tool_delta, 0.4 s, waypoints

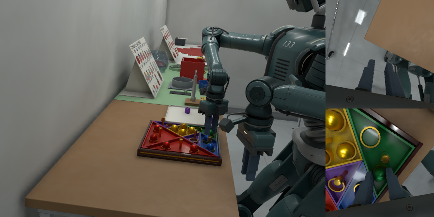R 219 472 1182, 0 100 0, 79 -1 61, 24. L 241 395 731, 0 100 0, -13 0 99, 20. Base. Camera 517, 2 32 95, 100 -8 0

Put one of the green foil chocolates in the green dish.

R500500500501500500515 L500500500 B500500500
